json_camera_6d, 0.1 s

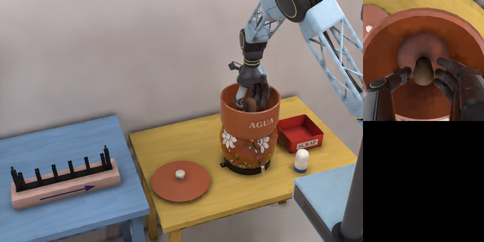R 265 -66 1769, 5 81 59, 71 -44 55, 59, tips 0 -42 176, 30 40 178, 0 40 178, -30 39 178. Camera 1286, -5 -81 -59
{"arm": {"position": [0.265, -0.066, 1.769], "rotation": [-0.701, -0.390, 0.597, 0.712, -0.441, 0.547], "gripper": 0.059, "thumb": [0.000, -0.042, 0.176], "index": [0.030, 0.040, 0.178], "middle": [0.000, 0.040, 0.178], "ring": [-0.030, 0.039, 0.178]}}

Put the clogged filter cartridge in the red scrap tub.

{"arm": {"position": [0.265, -0.066, 1.768], "rotation": [-0.702, -0.389, 0.596, 0.710, -0.442, 0.548], "gripper": 0.047, "thumb": [0.000, -0.029, 0.177], "index": [0.030, 0.033, 0.179], "middle": [0.000, 0.033, 0.180], "ring": [-0.030, 0.033, 0.180]}}
